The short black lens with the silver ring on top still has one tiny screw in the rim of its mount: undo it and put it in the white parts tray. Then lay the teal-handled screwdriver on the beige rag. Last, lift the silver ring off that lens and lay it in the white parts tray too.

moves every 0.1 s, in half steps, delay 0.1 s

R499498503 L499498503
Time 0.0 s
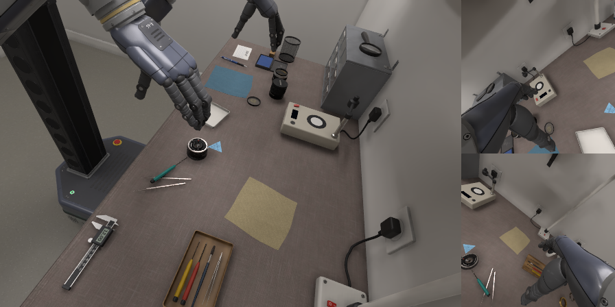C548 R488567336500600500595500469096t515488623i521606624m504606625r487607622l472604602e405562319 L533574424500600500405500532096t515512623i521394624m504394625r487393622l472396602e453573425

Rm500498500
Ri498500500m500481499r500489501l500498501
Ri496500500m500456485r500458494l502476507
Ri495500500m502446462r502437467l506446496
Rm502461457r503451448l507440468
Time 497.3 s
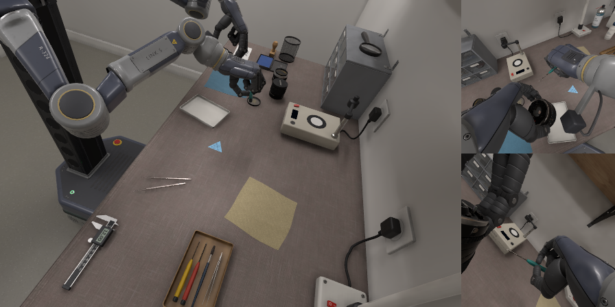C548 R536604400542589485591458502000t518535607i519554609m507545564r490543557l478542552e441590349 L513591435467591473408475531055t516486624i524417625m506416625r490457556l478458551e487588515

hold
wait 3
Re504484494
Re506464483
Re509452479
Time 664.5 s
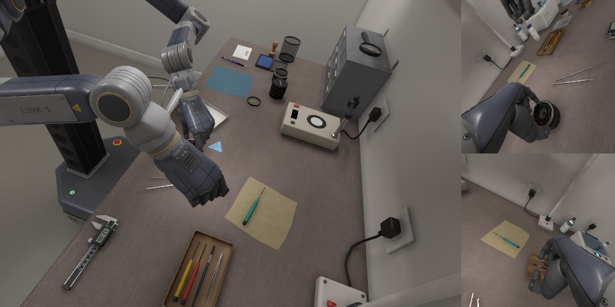C548 R505606319507599514588500453013t517528606i518567608m507544574r490541566l478539559e400573320 L497634374501600498441502581036t515488624i515418626m506456570r490460563l478460557e486593475

hold
L498498501
hold
hold
hold
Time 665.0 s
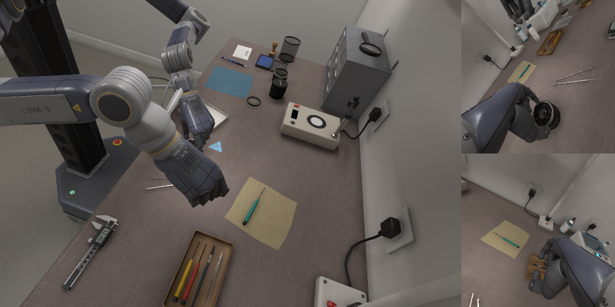C548 R505606319507599514588500453013t517528606i518567608m507544574r490541566l478539559e400573320 L496634374501600499441502581036t515488624i515419626m506456570r490460563l478460557e486593475

hold
hold
hold
hold
hold
L499498503
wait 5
L499498503
hold
hold
L499498503t501497500
hold
Li500503500
Lt500497500
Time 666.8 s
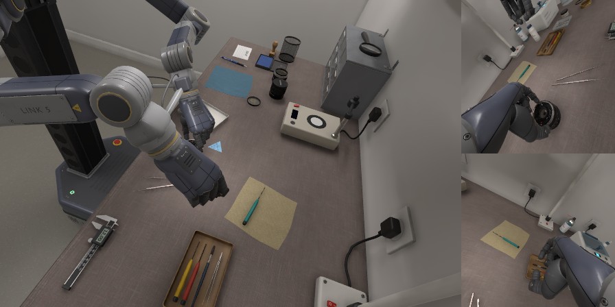C548 R505606319507599514588500453013t517528606i518567608m507544574r490541566l478539559e400573320 L497634374501600499441502581034t516487624i515419626m506456570r490460563l478460557e486593475

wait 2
Lt500499500i500501500
Lt500501500i500499500
Lt500502500i500498500
Lt500503500i500497500
Lt500504500i500496500
Lt500504500i500496500m500500501r500500501l500500501
Lt500503500m500500502r500500502l500500502
Lm500500503
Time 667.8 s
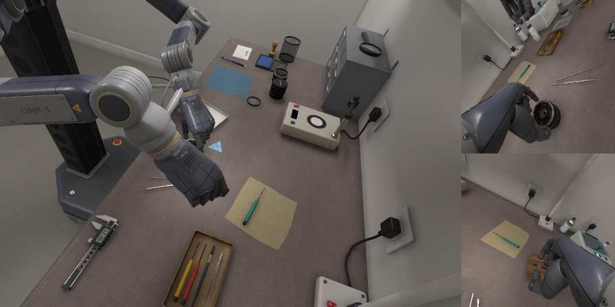C548 R505606319507599514588500453013t517528606i518567608m507544574r490541566l478539559e400573320 L497634374501600499441502581043t515493625i515414626m506456572r490460564l478461558e486593475

Lr500500502
Ll501500501
L499502503m500500501
L498506501r500500501
L498510501
L498512501
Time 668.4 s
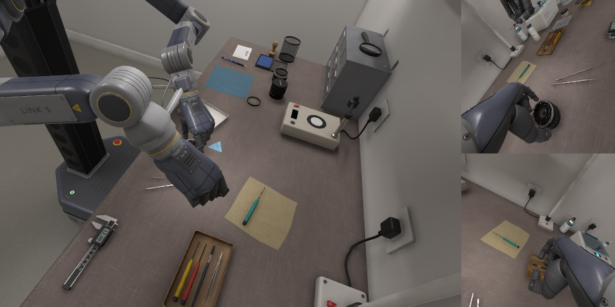C548 R505606319507599514588500453013t517528606i518567608m507544574r490541566l478539559e400573320 L497635374501600499441502581043t515493625i515413626m506456574r490460566l479461559e486594475

L499508503
hold
hold
Lt500497500i500503500
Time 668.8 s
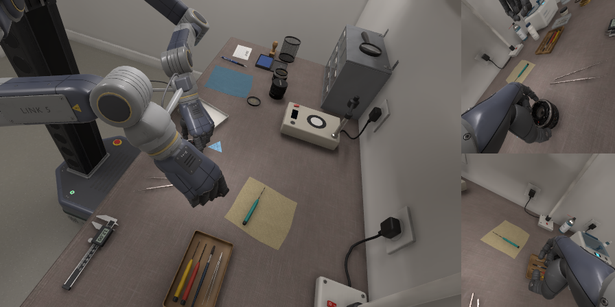C548 R505606319507599514588500453013t517528606i518567608m507544574r490541566l478539559e400573320 L497636374501600499441502581041t515491625i515415626m506456574r490460566l479461559e485594475

Lt500496500i500504500
hold
Lt500501500i500499500
Lt500496500i500504500m500500499r500500499
Lt500495500i501505500m500500497r500500497l500500497
hold
Lt500495500i500505500m500500497r500500497
Lm500500497r500500497l500500498
Lm500500497r500500497l500499498
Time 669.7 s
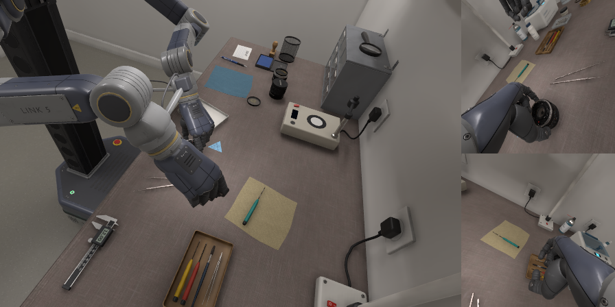C548 R505606319507599514588500453013t517528606i518567608m507544574r490541566l478539559e400573320 L497636374501600499441502581039t515490625i515416626m506456570r490460562l479460556e485594475

Li500505500m500500497r500499498l500499498
hold
hold
L499496503t501494500r499499499
hold
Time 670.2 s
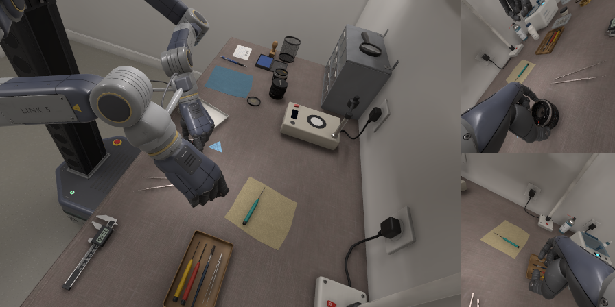C548 R505606319507599514588500453013t517528606i518567608m507544574r490541566l478539559e400573320 L497636374501600499441502581039t515490625i515417626m506456567r490459560l479459554e485594475

L499496503
L499494503
hold
hold
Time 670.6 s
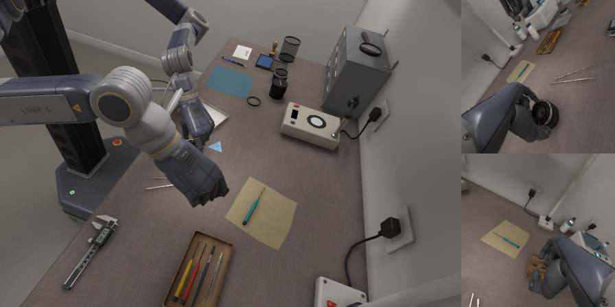C548 R505606319507599514588500453013t517528606i518567608m507544574r490541566l478539559e400573320 L497636374501600499441502581038t516489625i515417626m506456567r490458559l478459554e485594475

hold
hold
L498496501t499495499i500506499m500499499
L498494501
hold
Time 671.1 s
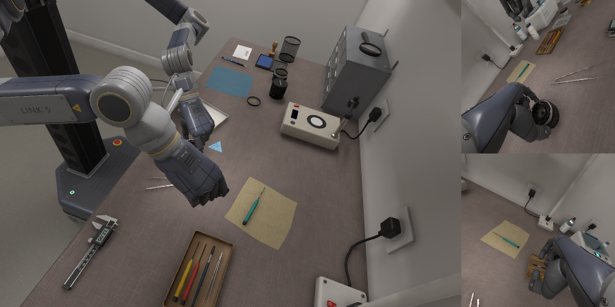C548 R505606319507599514588500453013t517528606i518567608m507544574r490541566l478539559e400573320 L497636374501600499441502581038t515490624i515417625m506456566r490458559l478459554e485594475

L497496503
hold
hold
hold
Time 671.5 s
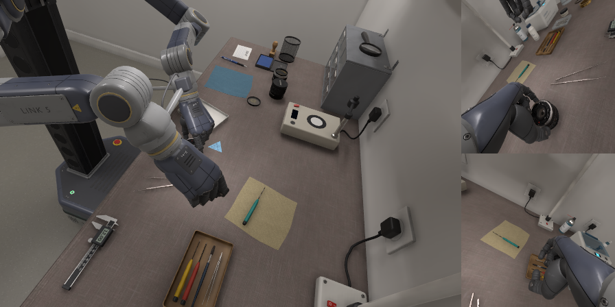C548 R505606319507599514588500453013t517528606i518567608m507544574r490541566l478539559e400573320 L496635374501600499441502581038t515490624i514418625m506455566r490458559l478459554e485594475

L499500503
hold
L499502503
L499502503
